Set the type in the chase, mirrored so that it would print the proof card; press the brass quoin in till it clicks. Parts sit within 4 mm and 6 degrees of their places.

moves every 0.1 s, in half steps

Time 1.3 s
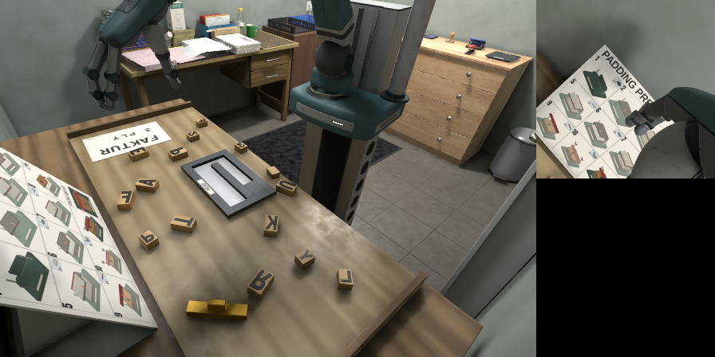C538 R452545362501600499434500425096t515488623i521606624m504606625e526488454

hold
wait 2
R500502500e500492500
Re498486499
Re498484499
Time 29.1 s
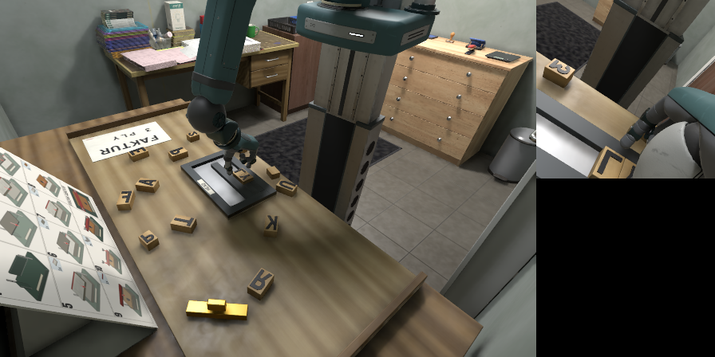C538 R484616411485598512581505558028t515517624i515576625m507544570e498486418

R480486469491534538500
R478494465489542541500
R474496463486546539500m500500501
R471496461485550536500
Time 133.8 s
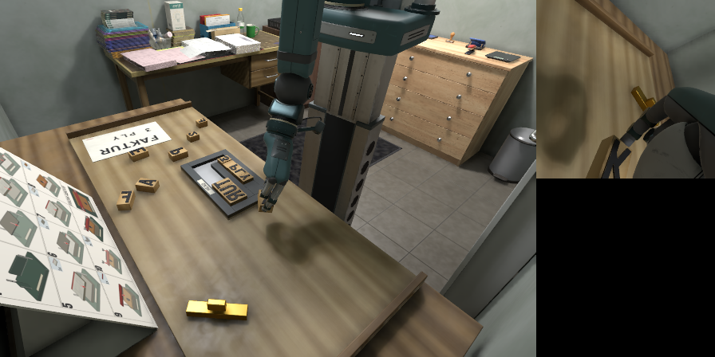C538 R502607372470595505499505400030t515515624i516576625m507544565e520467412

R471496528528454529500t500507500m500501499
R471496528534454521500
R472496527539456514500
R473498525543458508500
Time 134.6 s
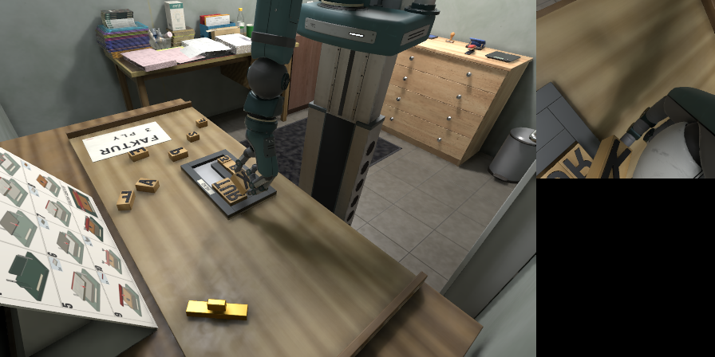C538 R490605383446581522552553433031t515515625i516576625m507545564e515464416

R472500530534452489500
R472500534530452489500
R470500533523450487500
R470502533520450485500
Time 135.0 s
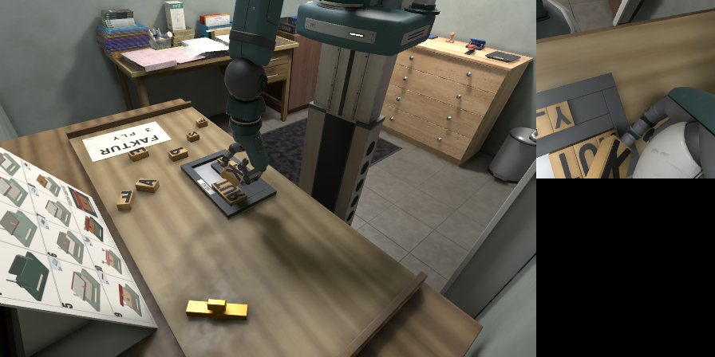C538 R483605391444580520576560475031t515515625i516576625m507545564e510467417

R472504534519450484500
R469506535515450481500
R470508533515452479500
R473512532515454474500
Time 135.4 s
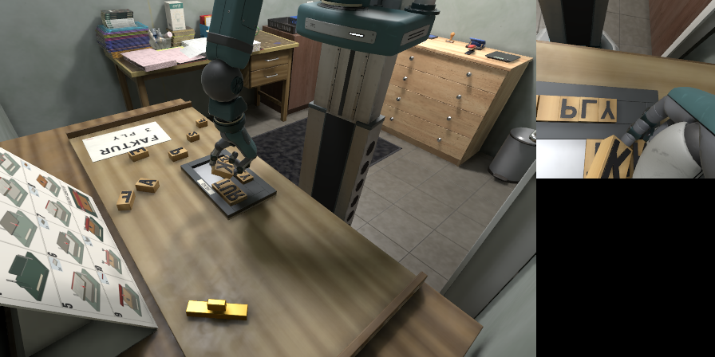C538 R477607398450586510586549513031t515515625i516576625m507545564e504471420

R471516531513456470500
R471518531512460469500
R474518528510464468500
R479516520506470473500
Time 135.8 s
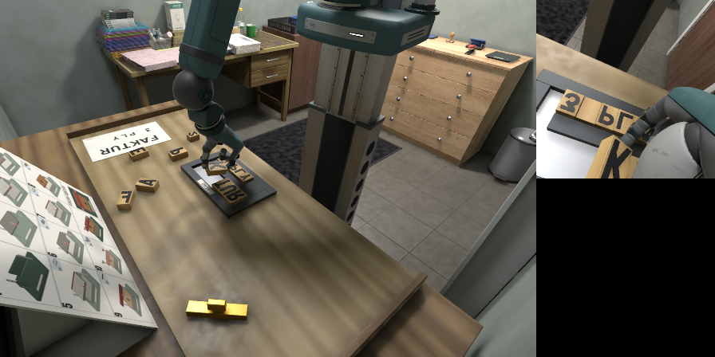C538 R471611405469595505587526543031t515515625i516576625m507545564e496480422

R487512513504480481500
R494506505502490489500
hold
hold
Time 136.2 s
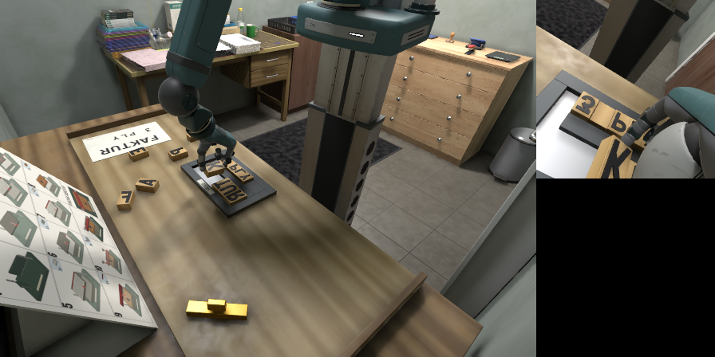C538 R469612407478597505584517551031t515515625i516576625m507545564e493484423

R503500499499500502500
hold
R500506500499498502500
R500518500496496502500
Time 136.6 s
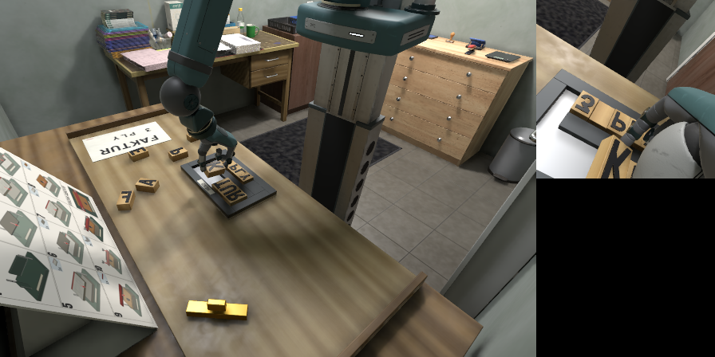C538 R469613407477597504584518552031t515515625i516576625m507545564e493484423

R502524501494496501500
R502522501496498502500
R503514502
R505508503
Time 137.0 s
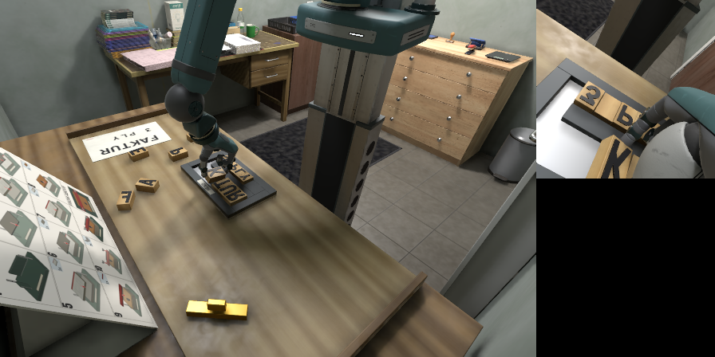C538 R470617407476597501583520553031t515515625i516576625m507545564e493486422

R505502503501500498500
R503500502
R500502500505500496500
R497504498511500491500
